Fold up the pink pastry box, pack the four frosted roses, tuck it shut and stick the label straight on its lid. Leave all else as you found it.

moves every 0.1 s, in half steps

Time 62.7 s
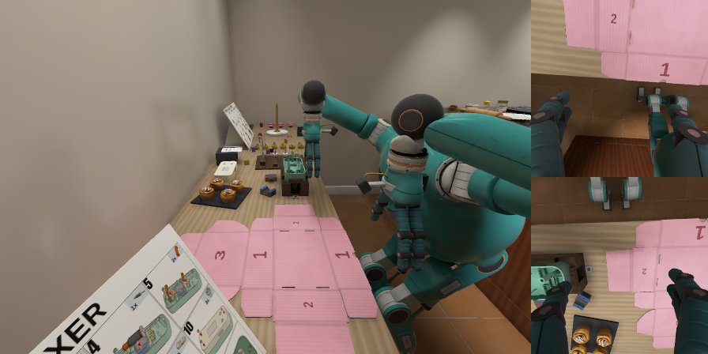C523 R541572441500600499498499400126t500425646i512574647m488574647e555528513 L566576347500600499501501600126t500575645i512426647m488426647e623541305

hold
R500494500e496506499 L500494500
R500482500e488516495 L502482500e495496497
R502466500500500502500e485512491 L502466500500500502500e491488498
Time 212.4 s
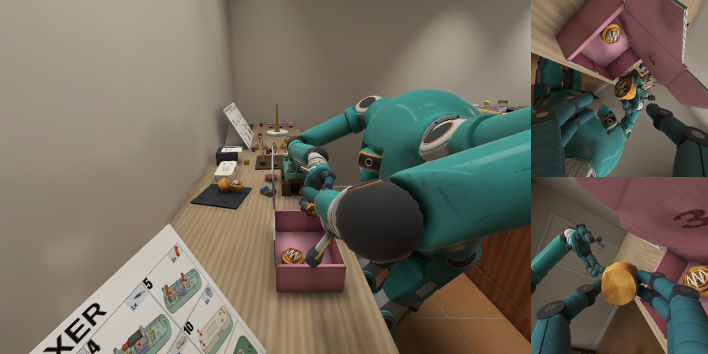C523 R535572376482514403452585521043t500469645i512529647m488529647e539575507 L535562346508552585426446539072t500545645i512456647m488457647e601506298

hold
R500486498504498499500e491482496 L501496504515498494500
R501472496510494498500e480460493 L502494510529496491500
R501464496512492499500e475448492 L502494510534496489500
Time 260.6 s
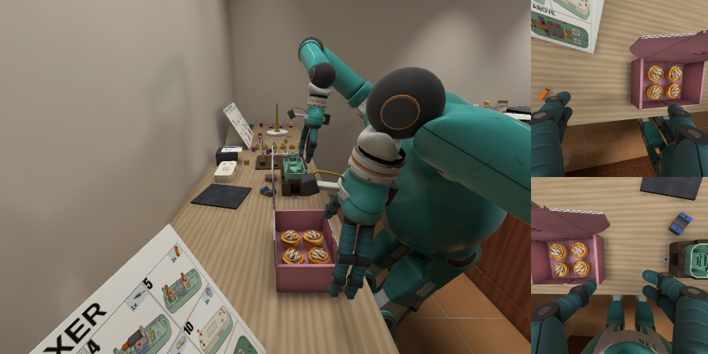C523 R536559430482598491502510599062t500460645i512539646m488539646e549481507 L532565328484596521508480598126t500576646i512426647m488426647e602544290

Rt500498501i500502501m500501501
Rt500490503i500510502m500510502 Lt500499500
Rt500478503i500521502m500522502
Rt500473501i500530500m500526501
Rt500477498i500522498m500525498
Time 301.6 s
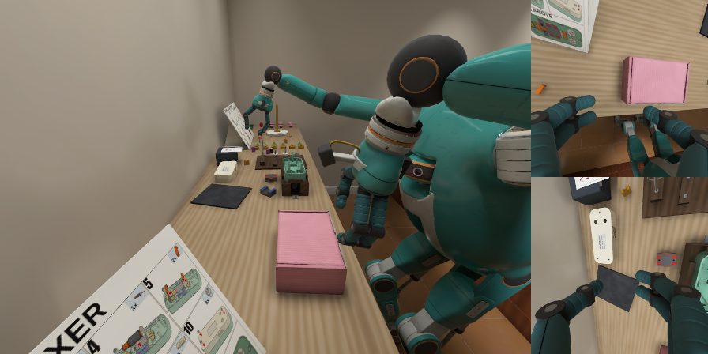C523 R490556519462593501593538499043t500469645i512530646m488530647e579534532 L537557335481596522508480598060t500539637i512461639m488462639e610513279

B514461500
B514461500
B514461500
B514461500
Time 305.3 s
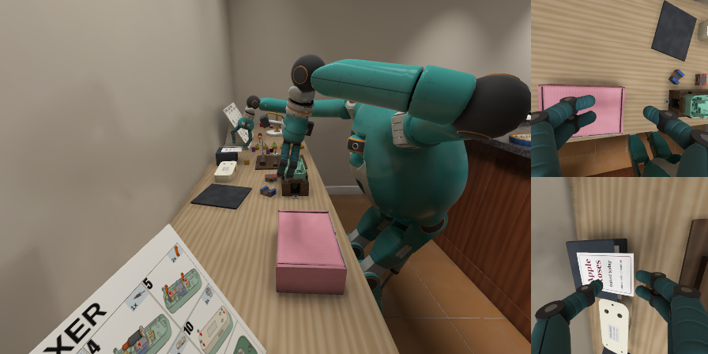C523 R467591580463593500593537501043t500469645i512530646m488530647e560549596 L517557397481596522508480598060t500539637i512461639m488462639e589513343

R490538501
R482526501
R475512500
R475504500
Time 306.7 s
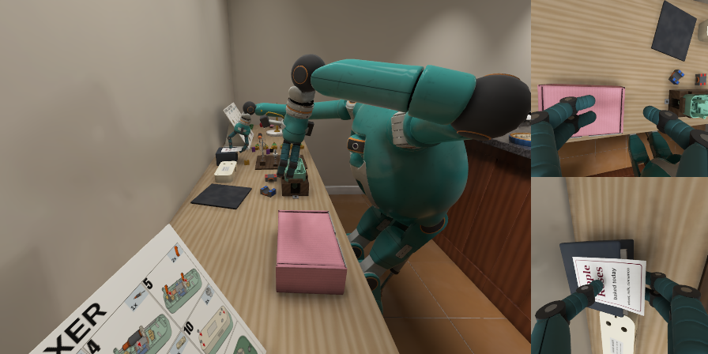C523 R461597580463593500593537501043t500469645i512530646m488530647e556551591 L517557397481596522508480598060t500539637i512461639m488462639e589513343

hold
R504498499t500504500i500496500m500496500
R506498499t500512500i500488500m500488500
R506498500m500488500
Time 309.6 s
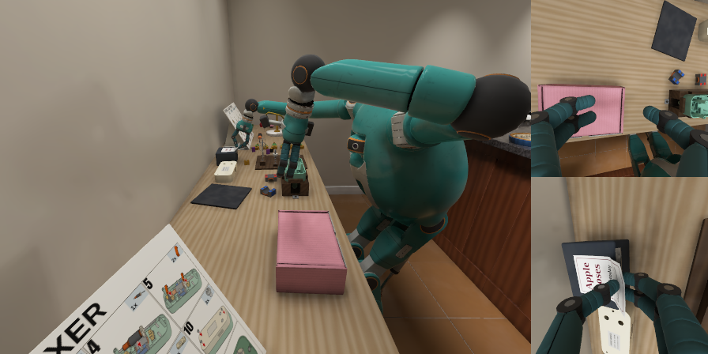C523 R464592580463593500593537501000t500492644i512507644m488507644e559550594 L516557397481596522508480598060t500539637i512461639m488462639e589513343

R490456501
R488452501
R484442502
R482434501m500498500
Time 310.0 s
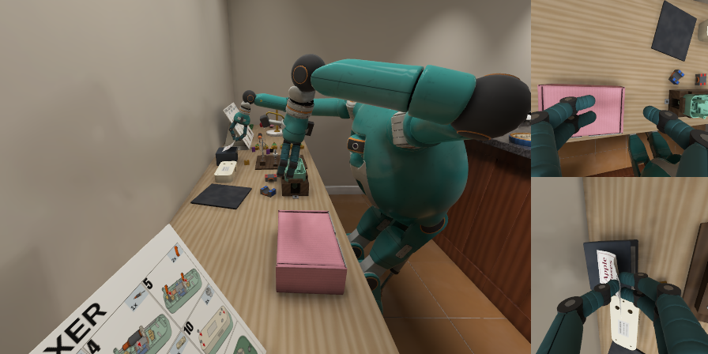C523 R461581581463593500593537501000t500492644i512507644m488506644e556545592 L517557397481596521508480598060t500539637i512461639m488462639e589513343

R487422497
R495412489m500498499 L498500500
R507430461499500504500 L490502501501500498500
R518460425500502508500 L480504503503500497500
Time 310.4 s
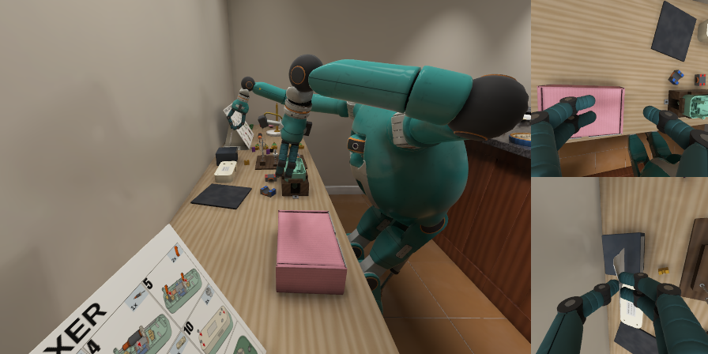C523 R461565575461592500592539501000t500492644i512507644m488506644e552537589 L515557397482596522508479597060t500539637i512461639m488462639e588514343

R524486401501502512500 L474506503505500497500
R527496388501500512500 L472504503505502495500
R528500383499500513500 L472506503503502495500
R527502381499502513500 L470506504503500497500
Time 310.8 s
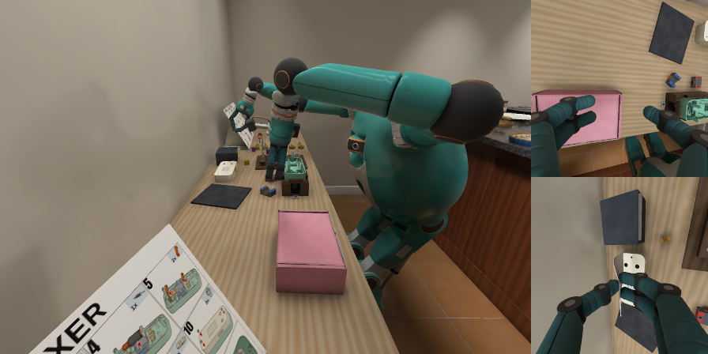C523 R467564551452588501588548500000t500492644i512507644m488506644e553540589 L509559398485596525508476597060t500539637i512461639m488462639e582515344

R527502381499502513500 L470506504505500495500
R526500384499500513500 L470504504505500495500
R526502384499500513500 L470506504505500497500
R528500383499500513500 L472506503505500497500
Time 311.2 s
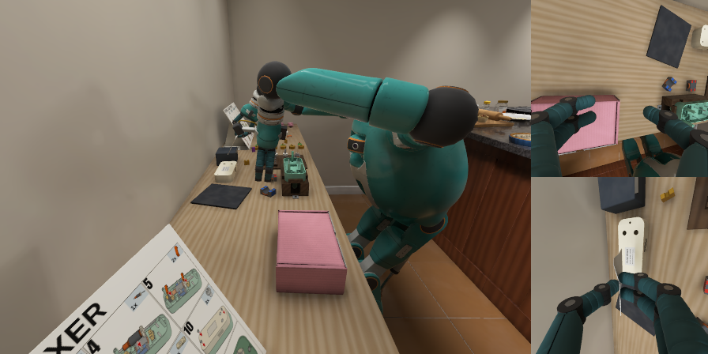C523 R472564525443582501582557499000t500492644i512507644m488506644e547542582 L503560399489595529507472596060t500539637i512461639m488462639e575517347

R528500383499500511500 L472506503505502495500
R526500384499500511500 L470506504503502495500
R526502384499502513500 L470506504503500497500
R526500384501502512500 L472504503505500497500
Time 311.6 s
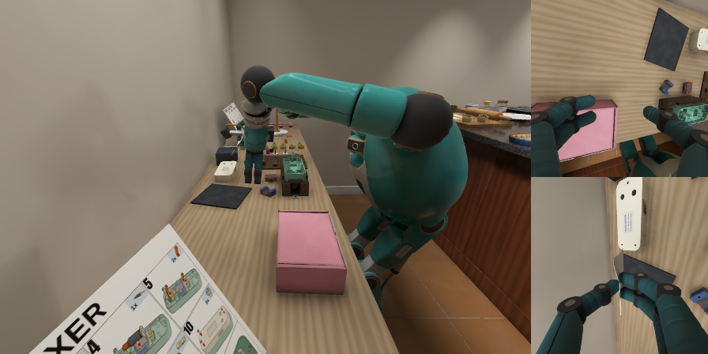C523 R478564503437578501578563499000t500492644i512507644m488506644e539544568 L497561400492595532507469595060t500539637i512461639m488462639e569519349

R528500383501500512500e468488413 L472504503505500495500
R527500381499500513500e471474412 L470506504505500495500
R526502384499500513500e477462409 L470506504505500497500
R526502384501502512500e483456403 L472506503503502497500
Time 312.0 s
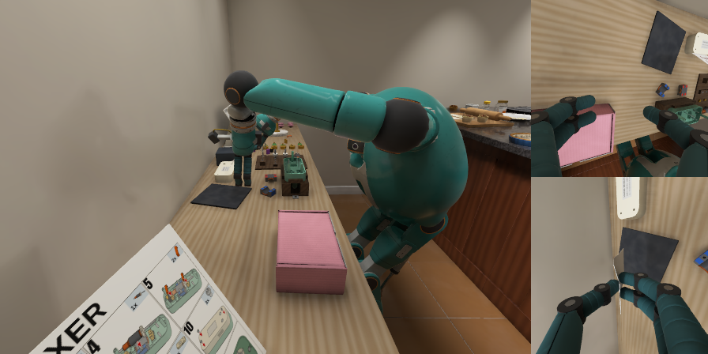C523 R484564474429570503570571498000t500492644i512507644m488506644e533539548 L490562400496593536506465593060t500539637i512461639m488462639e562522353

R528498383500502515500e492456395 L470502504503502497500
R528502383499500513500e499456393 L470506504505500495500
R528502383499500513500e507468389 L470506504505500495500
R528502383501500512500e517470382 L470506504505500497500
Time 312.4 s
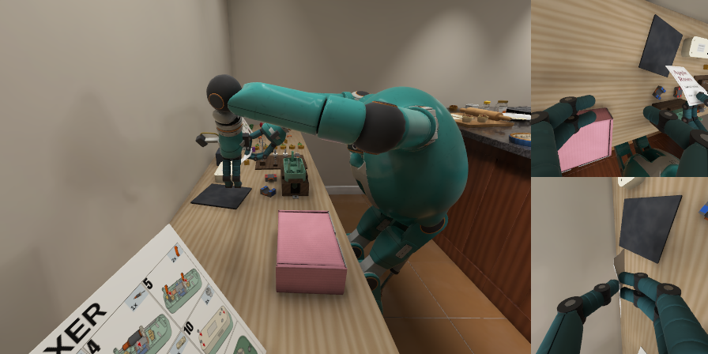C523 R490564449422563504563578498000t500492644i512507644m488506644e533530525 L483563401500592539505461592060t500539637i512461639m488462639e556523358

R528500383501500512500e528472383 L472506503503500497500
R524498393499500513500e534484390 L474506503503500495500
R516502434 L484504502
R505500478
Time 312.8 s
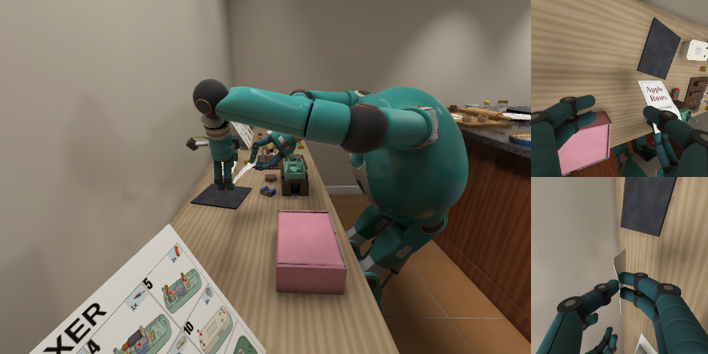C523 R494564430418557504557582498000t500492644i512507644m488506644e539527503 L479564401502591541504459591060t500539637i512461639m488462639e550525363

R500498500 L499498502
hold
hold
B498502500
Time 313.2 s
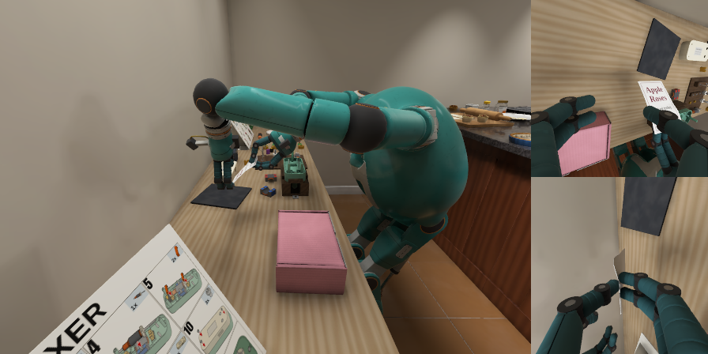C523 R494564430418557504557582498000t500492644i512507644m488506644e539527503 L479564402502591540504460591060t500539637i512461639m488462639e550525363

B494507499
B489513499
B484518498
B479523498
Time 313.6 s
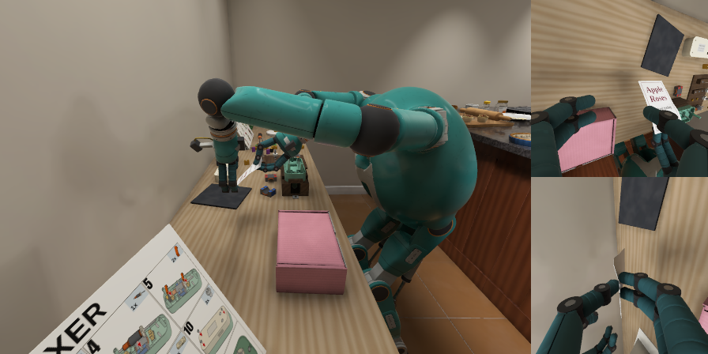C523 R499564425418558504558582497000t500492644i512507644m488506644e543527498 L484564396502591540505460591060t500539637i512461639m488462639e554525358

B476527497
B474530497
B471533497
B469535497
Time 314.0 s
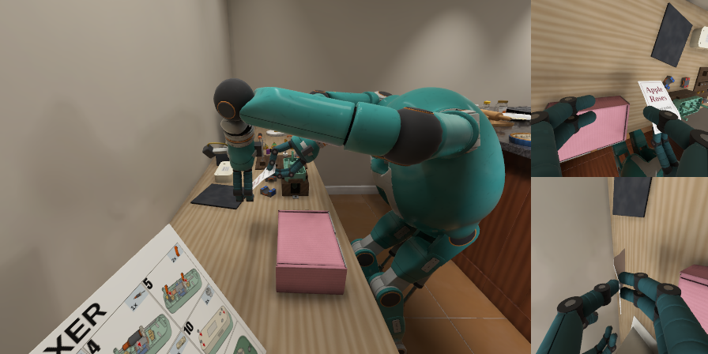C523 R510564412418558505558582497000t500492644i512507644m488506644e554527486 L494564383503591540505460591060t500539637i512461639m488462639e564525346

B468536496
B468537496
B468537496
B469535497
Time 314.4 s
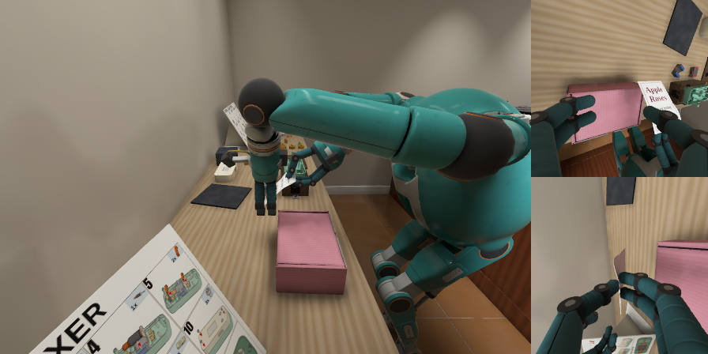C523 R523564397418558506557582496000t500492644i512507644m488506644e568527470 L507564368503591540507460591060t500539637i512461639m488462639e576525330

B471533497
B474530497
B476527497
B480523498
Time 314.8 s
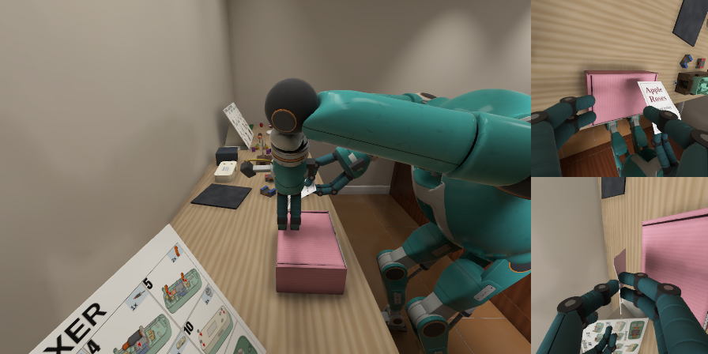C523 R533564384418557506557582496000t500492644i512507644m488506644e579527457 L517564356503591540507459591060t500539637i512461639m488462639e586525317

B484519498
B488514498
B492509499
hold
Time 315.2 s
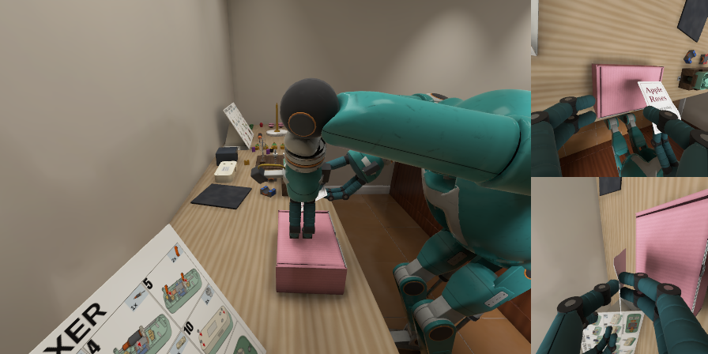C523 R537564379418557507557582495000t500492644i512507644m488506644e584527450 L521564351503591540508459591060t500539637i512461639m488462639e590525310

hold
hold
hold
hold
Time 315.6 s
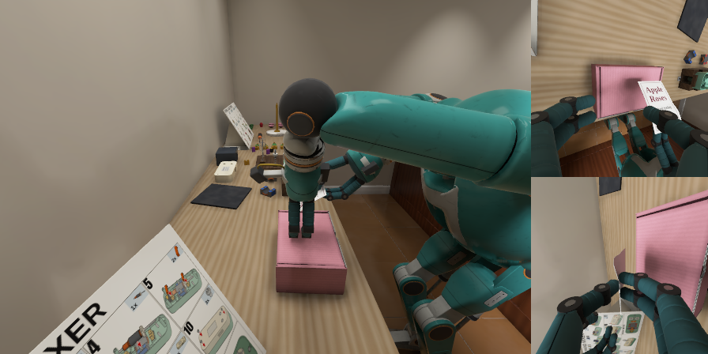C523 R537564380418558507557582495000t500492644i512507644m488506644e584527450 L521564351504591540508460591060t500539637i512461639m488462639e590525310

hold
hold
hold
R498516500500498500500 L498512500
R494534501 L496524501
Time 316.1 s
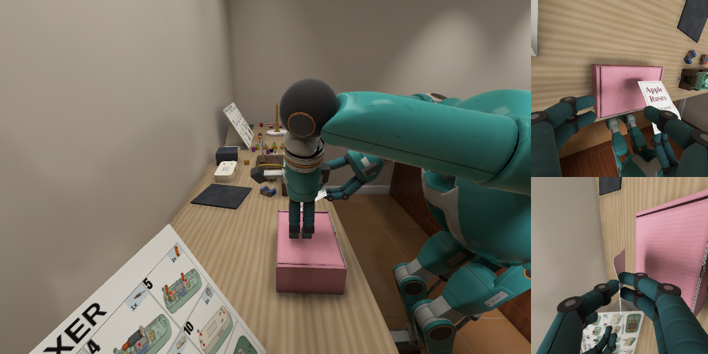C523 R537565379418557506557582496000t500492644i512507644m488506644e584528451 L521565351503591540508460591060t500539637i512461639m488462639e590525310

R492542502500498500500 L496530501
R492540502500496500500 L496528501
R494538501 L496526501
R494540501500498500500 L496526501
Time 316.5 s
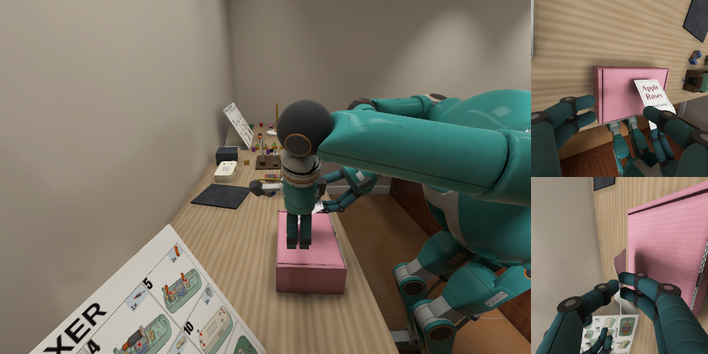C523 R535574380418558504558582497000t500492644i512507644m488506644e583533452 L520571352504591540508459591060t500539637i512461639m488462639e590528310

R496540501500498500500 L496520501
R500540500 L496510501
R506534499
R510532499
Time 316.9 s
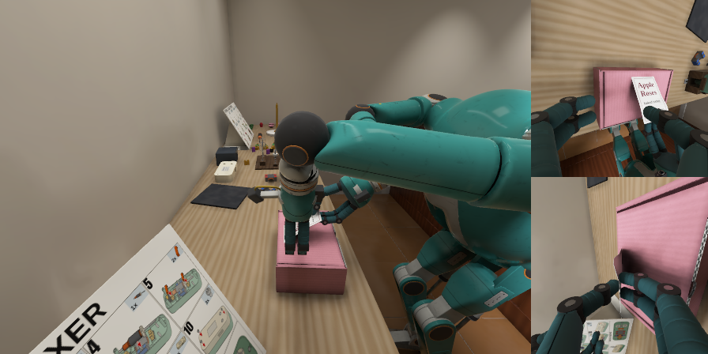C523 R535582380418557504557582497000t500492644i512507644m488506644e583537452 L519574352504591540508459591060t500539637i512461639m488462639e589529310

R512528499
R512524499
R514522498
R512520499
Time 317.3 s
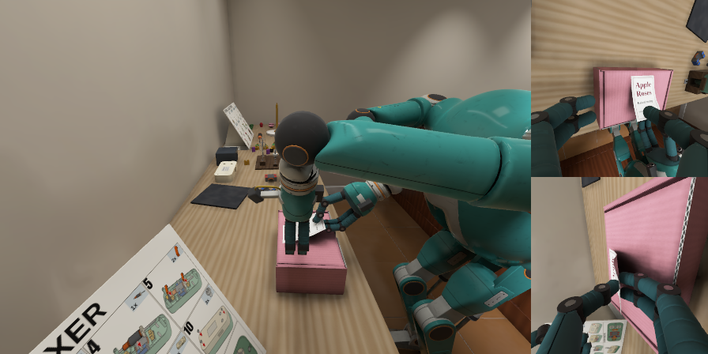C523 R538588380418557504557582498000t500492644i512507644m488506644e584541451 L519574352504591540508459591060t500539637i512461639m488462639e589529310

R508512500
hold
R500500500
hold
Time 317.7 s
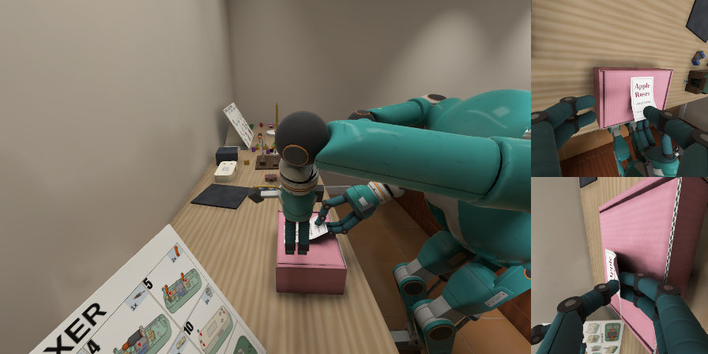C523 R539589380418557504557582497000t500492644i512507644m488506644e584541451 L519574352504591540508459591060t500539637i512461639m488462639e589529310

L501504506
L503516536504500499500
L505528569508500498500
L506534587510500499500
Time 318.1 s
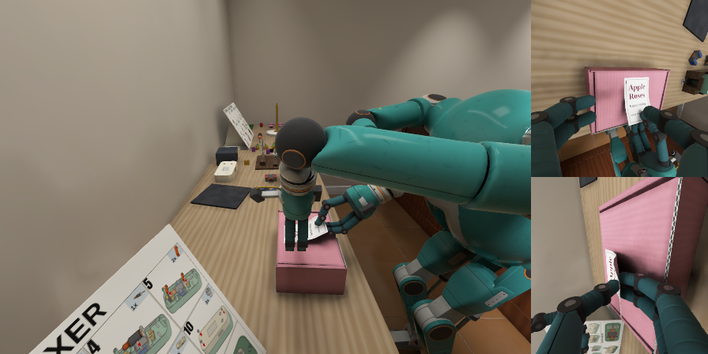C523 R539589380418558504557582497000t500492644i512507644m488506644e584541451 L520577359504590543508457590060t500539637i512461639m488462639e588531311

L506534587508500500500
L507534583508500500500
L506534579508500500500
L505534569
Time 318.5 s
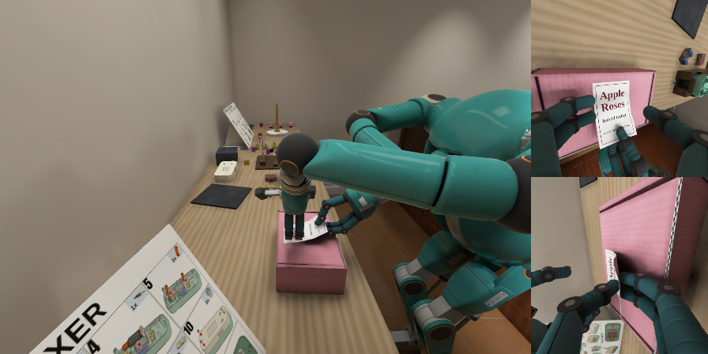C523 R539589380418558504557582497000t500492644i512507644m488506644e584541451 L521584378504587549508451587060t500539637i512461639m488462639e585536315

L505534559502500500500
L503532545502500500500
L502530532e493508512
L500526516
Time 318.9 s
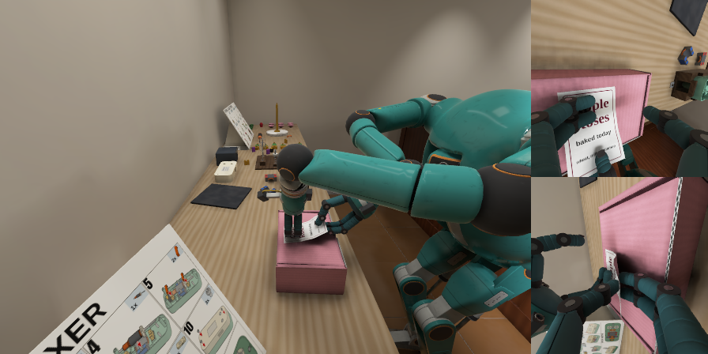C523 R539589380418558504557582497000t500492644i512507644m488506644e584541451 L522591388505587550508450586060t500539637i512462639m488462639e583539319

L500520506
L500514500
Li500498500
hold
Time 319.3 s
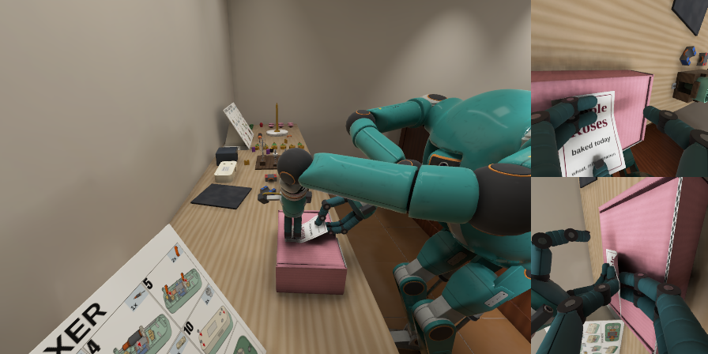C523 R539589380418557504557582497000t500492644i512507644m488506644e584541451 L522593389504587550508450586058t500539637i512464638m488464638e582540319

Li500497501m500498501
Rt500503499i500498499 Li500496501m500497501
Rt500501500i500499500m500499500 Li500495501
Rt500499500i500501500m500501500 Lm500496501
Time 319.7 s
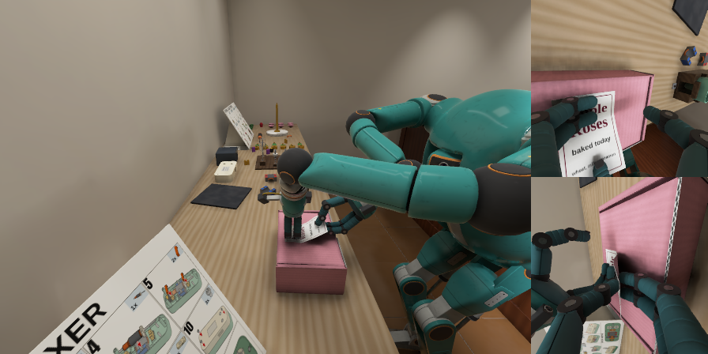C523 R539589380418558504557582497000t500492644i512507644m488506644e584541451 L522593389504587549508451587058t500539637i512464638m488464638e582540319

Rt500498500i500502500m500502500 Li500494502m500496502
Rt500496500i500504500m500504500 Lm500496502
Rt500495500i500504500m500505500 Li500494502m500496502
Rt500490501i500511502m500512502 Li500494502m500496502
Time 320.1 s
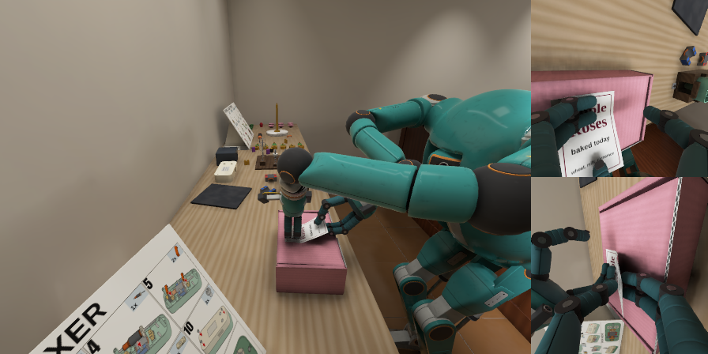C523 R539589380418557504557582497005t500488644i512511644m488510644e584541451 L522593389504587549508450587059t500539637i512464638m488463638e582539319

Rt500490501i500510502m500514502
Ri500509502m500514502 Li500493501m500496501
Ri500506501m500511501 Li500493501
R500500500499500496500t500498500m500508501 Lm500496501
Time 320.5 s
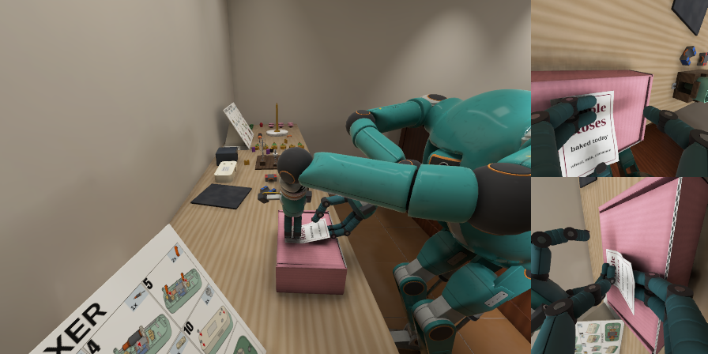C523 R539589380418557504557582497027t500479645i512523646m488523646e584541451 L522593389504587549508450587059t500539637i512463639m488462639e582539319

R500500500499500480500i500502500m500505500
R500500500496500462500m500499500 Lm500496501
R506498499497500455500i500502500m500497500
R512496499497498455500m500495500 Li500493501
